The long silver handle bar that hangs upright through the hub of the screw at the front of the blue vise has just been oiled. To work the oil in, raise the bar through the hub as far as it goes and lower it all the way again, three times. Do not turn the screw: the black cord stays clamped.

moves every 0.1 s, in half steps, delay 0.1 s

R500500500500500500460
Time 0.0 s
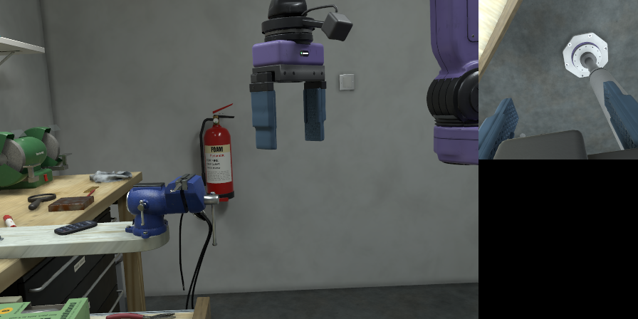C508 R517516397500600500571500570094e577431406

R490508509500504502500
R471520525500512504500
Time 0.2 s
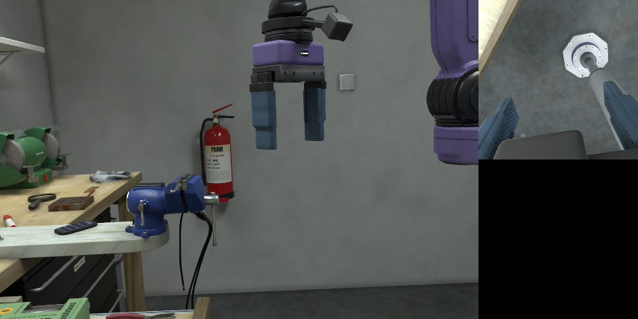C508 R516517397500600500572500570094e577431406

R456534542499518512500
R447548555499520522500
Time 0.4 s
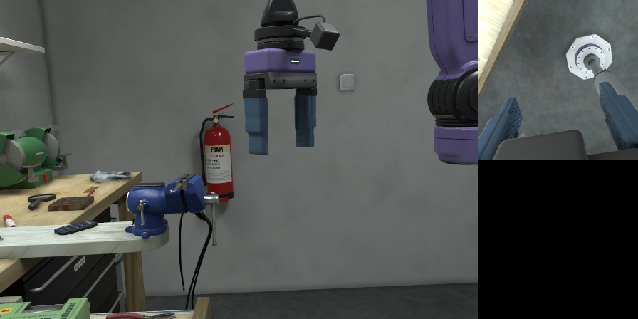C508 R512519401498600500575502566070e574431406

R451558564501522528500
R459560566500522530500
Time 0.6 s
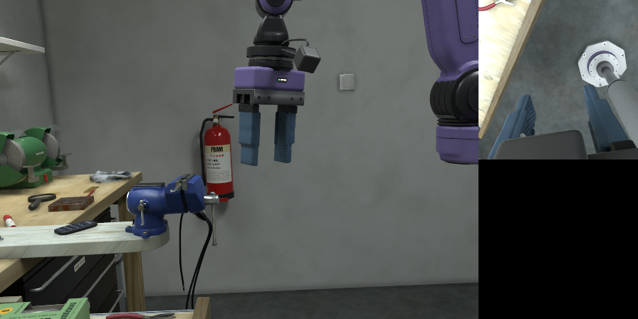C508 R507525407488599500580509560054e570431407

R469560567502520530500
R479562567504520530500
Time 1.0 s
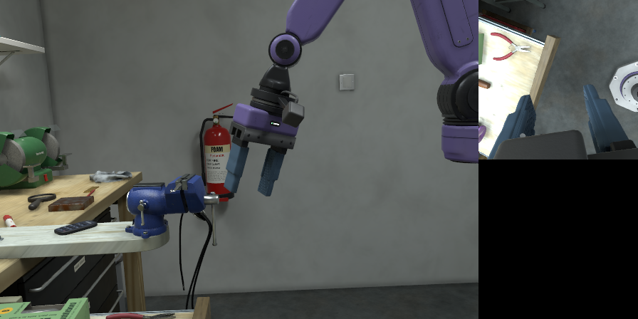C508 R500539422467594505584527547054e563434412

R499564568510510531500
R503564564517500529500
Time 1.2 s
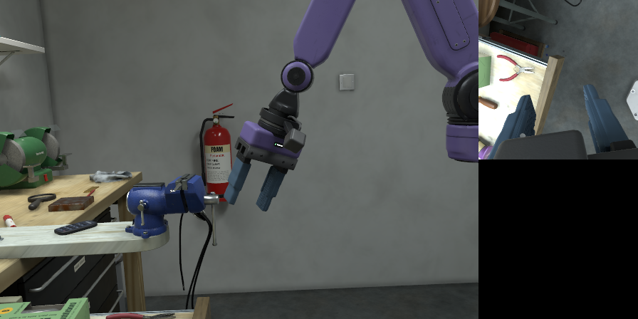C508 R499546430457590510583536543054e559436415

R507556556521490525500
R508546548521482519500
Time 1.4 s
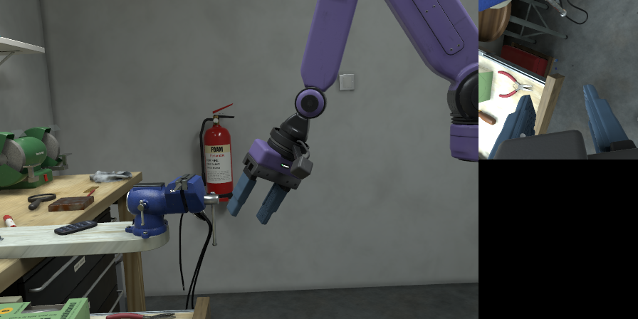C508 R500553436447584515578541546054e553440420

R506538540521476517500
R504532532521474517500e486550545
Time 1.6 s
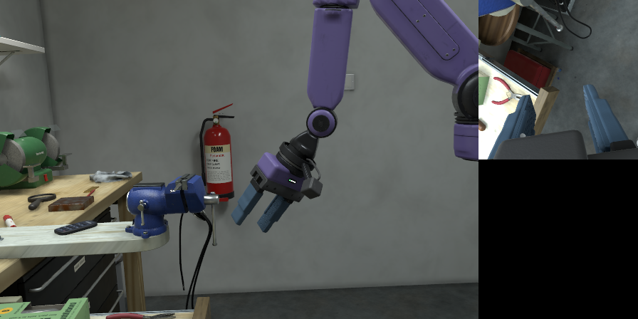C508 R501558441441579517572542556054e548446426

R505530528521474515500
R505528526521476517500
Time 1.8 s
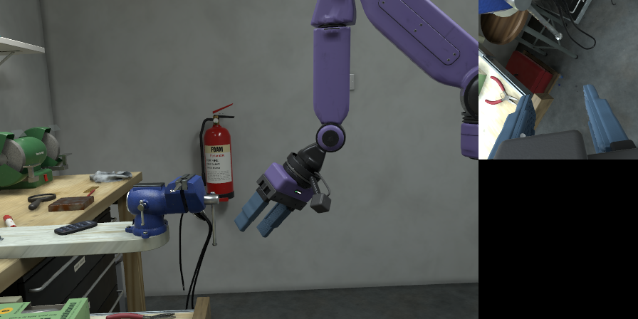C508 R501561445434573517563542566054e546451431

R503526524519478519500
R503526524519480521500
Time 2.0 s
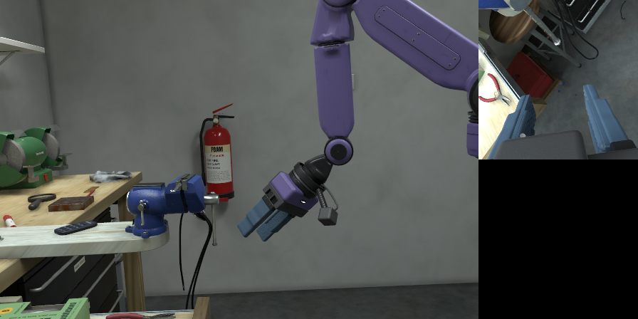C508 R502565448428567516554540574054e545457436

R503524524521482523500
R503524524521484523500
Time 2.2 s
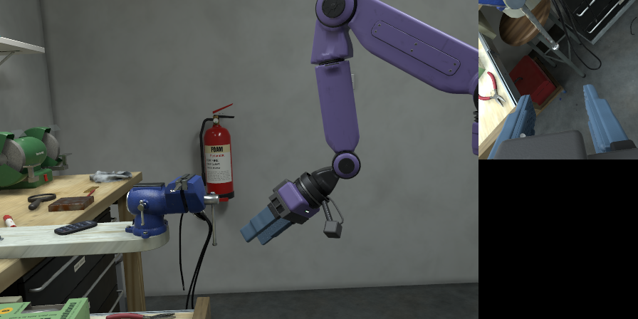C508 R502568450421560515545538581054e544464442

R501522524521486525500
R501520522521488527500
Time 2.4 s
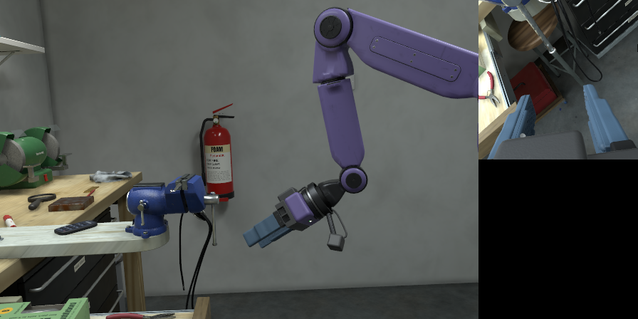C508 R502570453415551514536535586054e544472447

R499518520521490527500
R497516518521490527500
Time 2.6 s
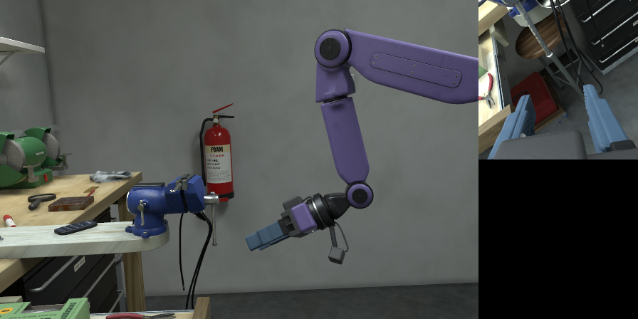C508 R502572455410541514529532590054e545480452

R493514516523492527500
R491512516523494527500
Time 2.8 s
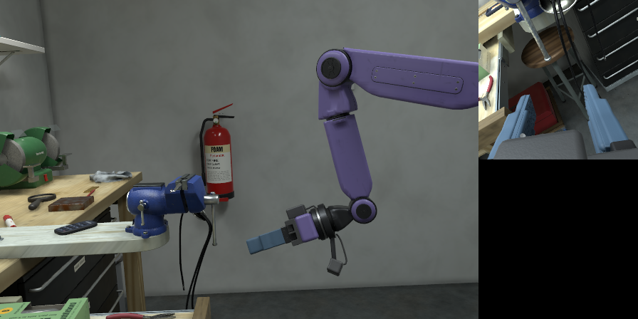C508 R502574457406530514522527594054e547488455

R489510511521494527500
R488506507521494527500
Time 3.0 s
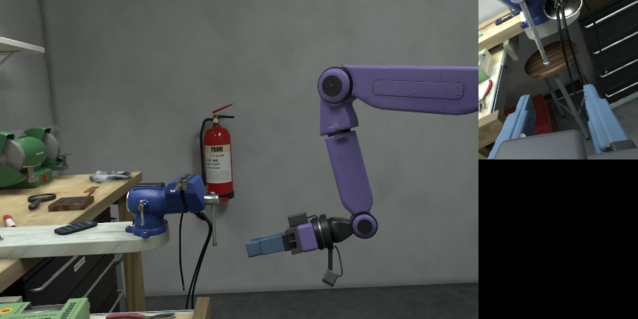C508 R500575459403518514517521596054e548496457

R486502505519494523500
R490500503515496517500
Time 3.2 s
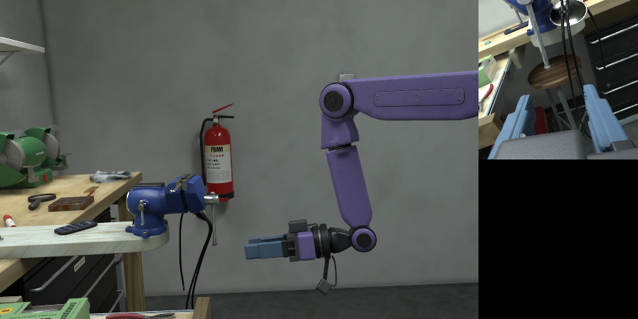C508 R499576459401507512513515598054e548503458

R494500502507498510500
hold
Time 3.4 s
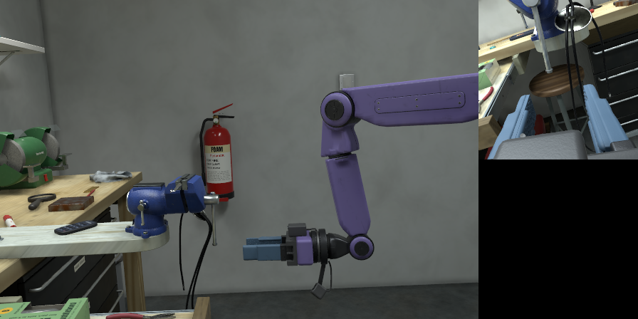C508 R498576460401501511511510599054e549507458

hold
R498500500500500500470
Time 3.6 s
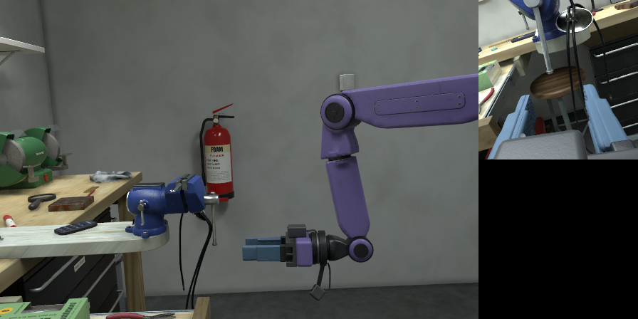C508 R498576460401500511511510599054e549509458

R484500497
R466498496500502500500
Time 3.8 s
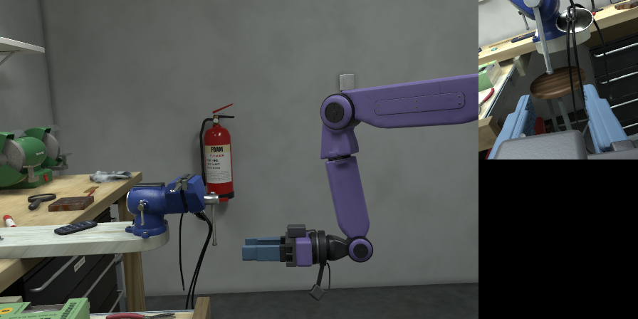C508 R497576460401500511511510599054e549509458

R450498497
R442498499500502500500
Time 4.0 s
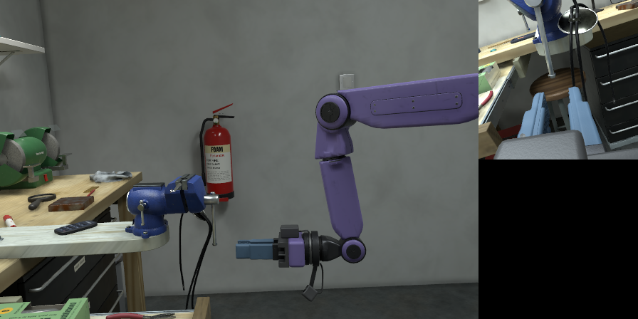C508 R493575459401500512511510599024e546508457

R448498501
R458498502
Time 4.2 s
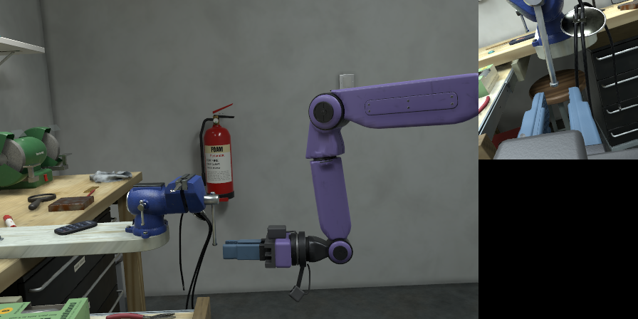C508 R486575459401500512512510599024e542508454

R472500503
R482500501
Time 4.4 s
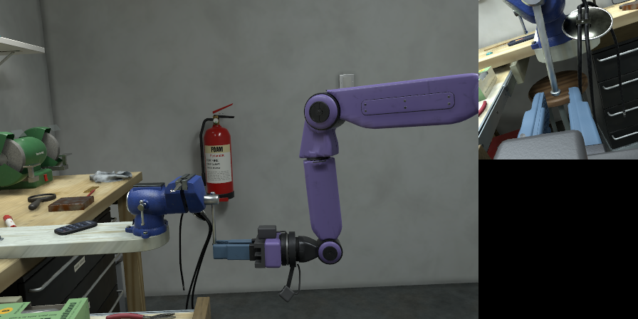C508 R482575459401500512512510599024e540508452

hold
hold
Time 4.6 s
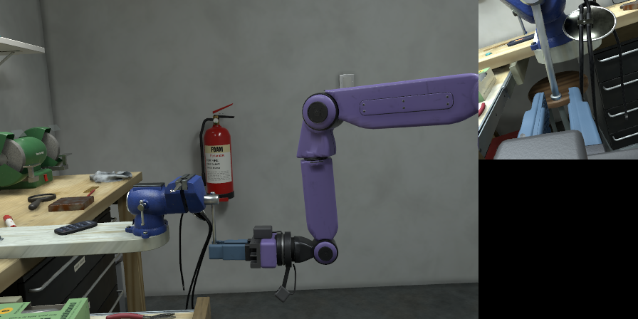C508 R480575459401500512512510599024e539508452

hold
R500500500500500500483
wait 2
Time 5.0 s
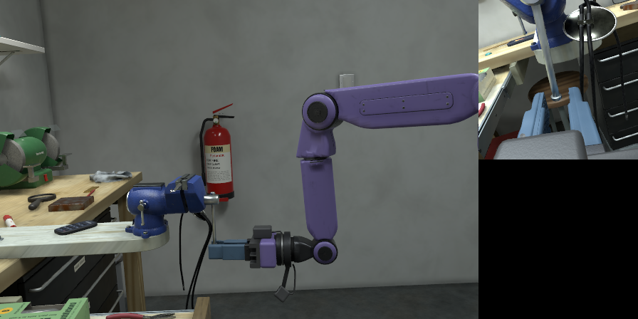C508 R481575459401500512512510599024e539508452

hold
hold
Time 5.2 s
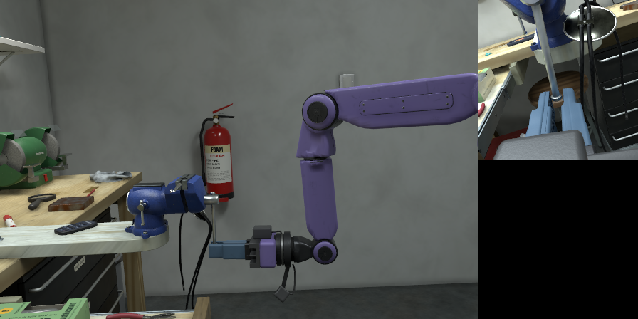C508 R480575459401500512512510599010e539508452

hold
R500492502500500500497
R502474502
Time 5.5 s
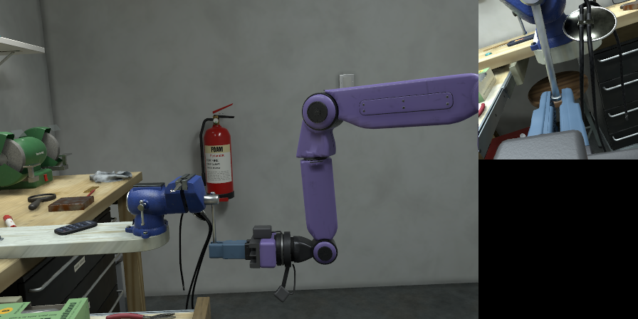C508 R480575459401500512512510599010e539508452

R502454504500500500497
R502438506500500500497
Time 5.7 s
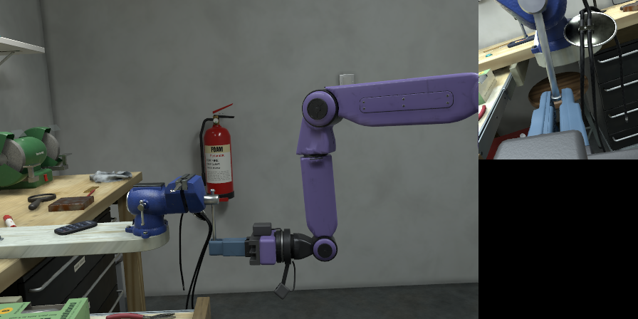C508 R481573460401500512512510599010e539505452

R502432508500500500497
R502440506500500500497
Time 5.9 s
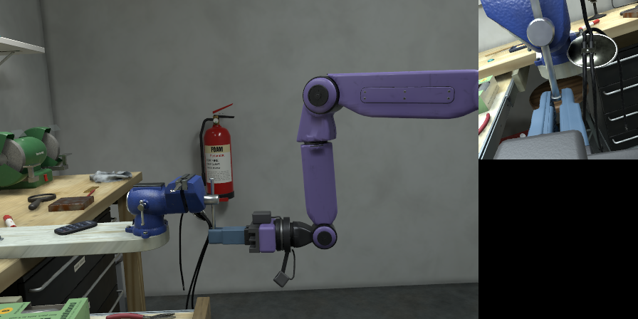C508 R481566460401500512512510599010e540498452

R502456506500500502497
R500474504500500502497
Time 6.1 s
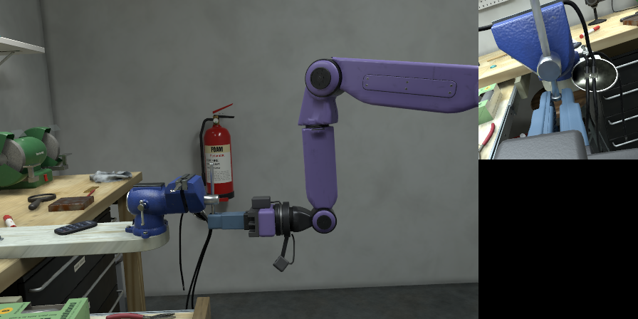C508 R481559461401501512512510599010e541491452

R500488502
R500494502500500500497
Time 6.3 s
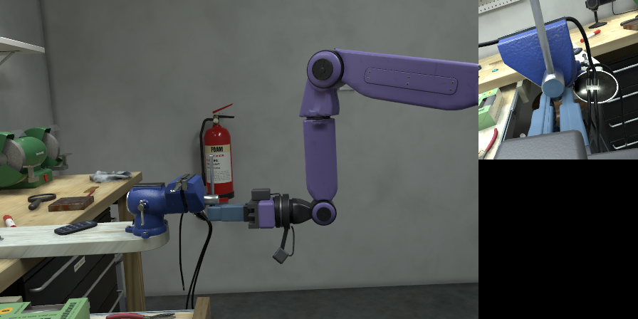C508 R481556461401500512512511599010e542489452

hold
hold
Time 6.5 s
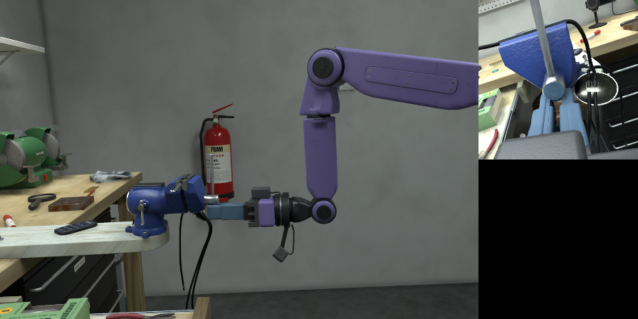C508 R481556461401501512512511599010e542488452

R500512500500500502497
R500530498500500502497
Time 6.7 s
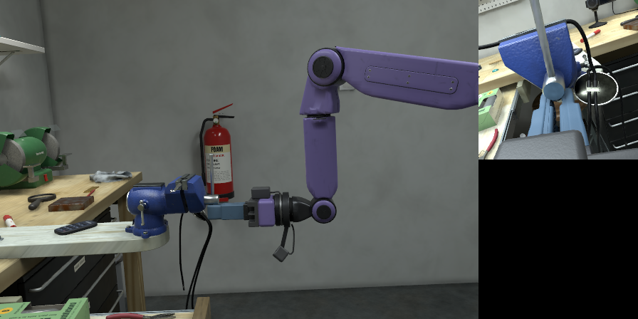C508 R481556461401501512512511599010e542488452

R500554496
R500570494
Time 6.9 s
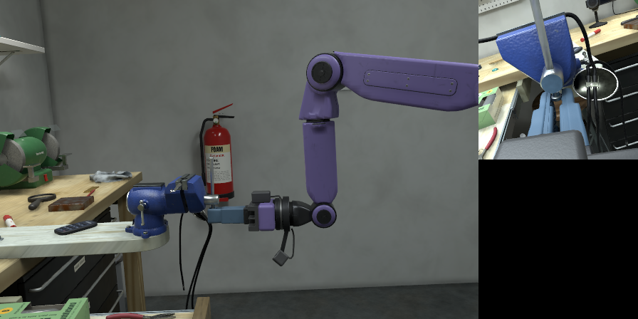C508 R481559461401500512512511599010e541491452

R500570494
R500558494
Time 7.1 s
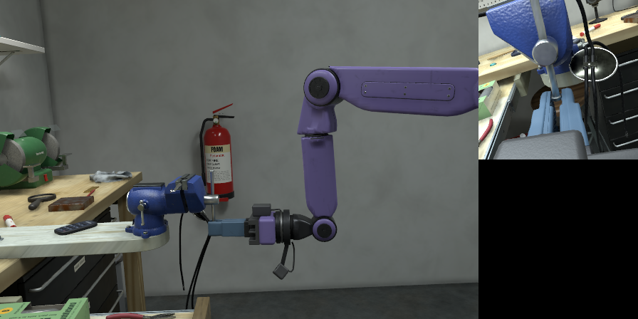C508 R481566460401499512512510599010e540499452

R500538496
R500520498
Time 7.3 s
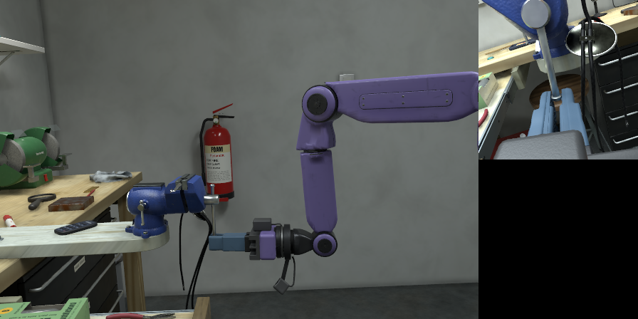C508 R481573460401499512512510599010e539505452

R500508498
hold
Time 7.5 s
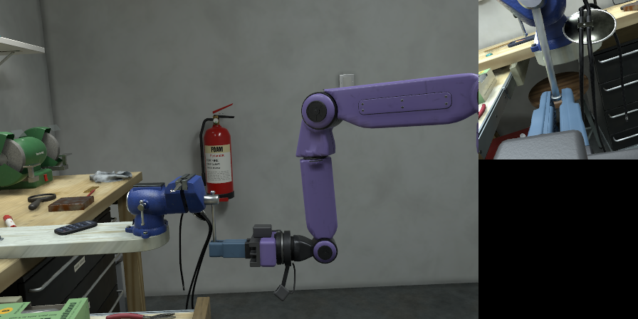C508 R481575460401500512512511599010e538508452

R500488500
R500470502
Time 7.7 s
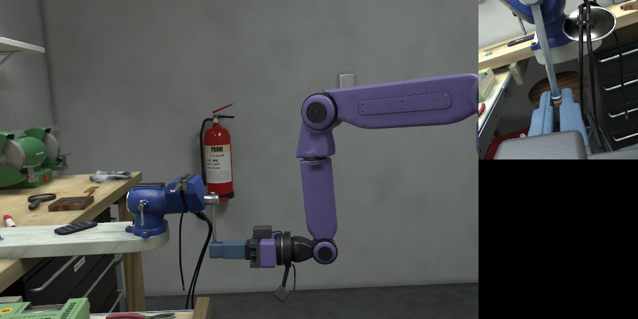C508 R481575460401500512512511599010e538508452

R502446506
R502430506
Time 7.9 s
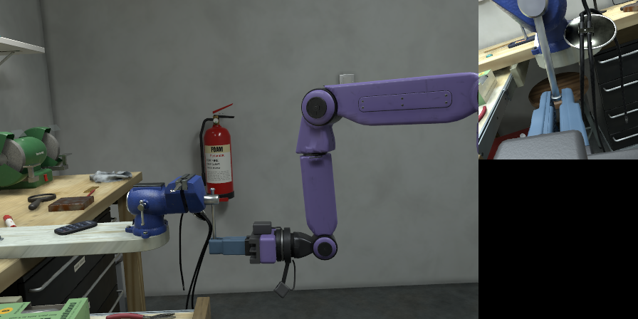C508 R481572460401500512512511599010e539504452

R502432508
R502444506
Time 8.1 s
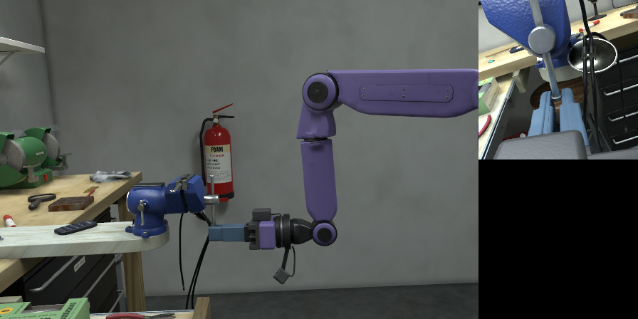C508 R481564461401501512512511599010e540497452

R500464504
R500480502
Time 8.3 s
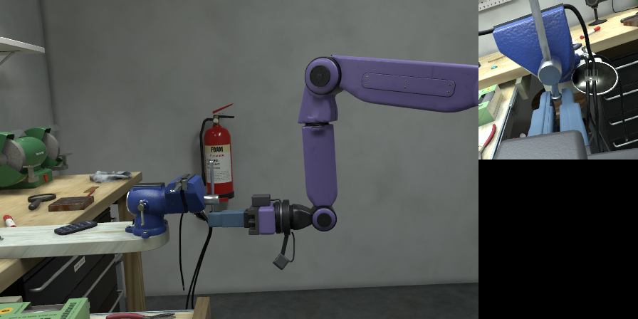C508 R481558461401501512512511599010e541490452

R500490502
R500498502
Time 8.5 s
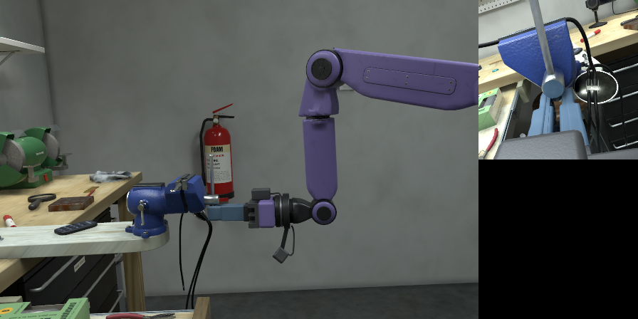C508 R481556461401500512512511599010e541488452

R500512500
R500530498
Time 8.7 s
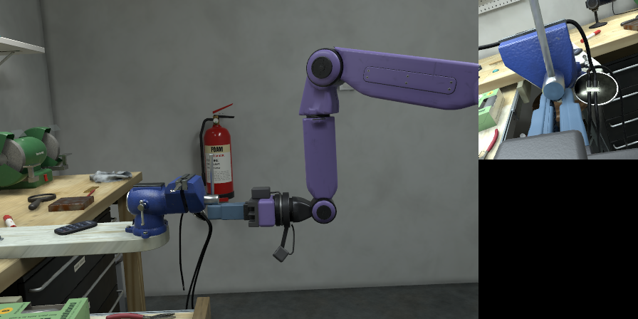C508 R481556461401500512512511599010e541488452

R500552496
R498570494
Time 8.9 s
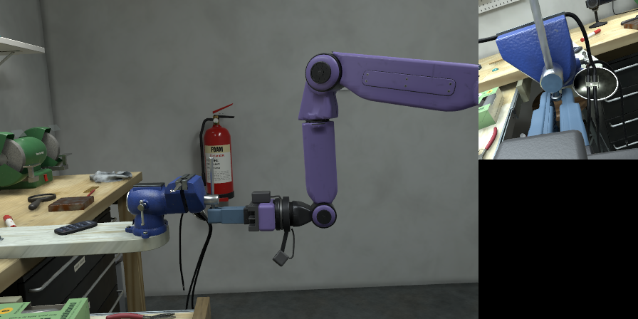C508 R481559461401500512512511599010e541491452

R498568494
R500556494
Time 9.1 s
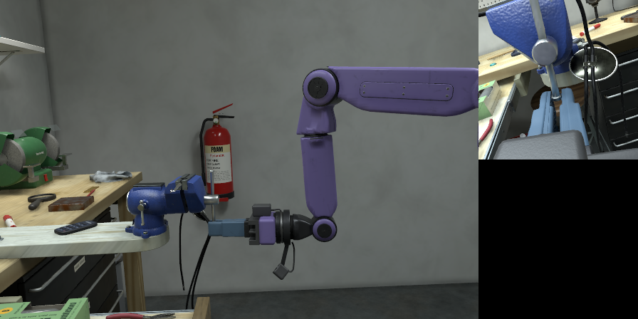C508 R481566460401499512512511599010e539499453

R500536496
R500520498
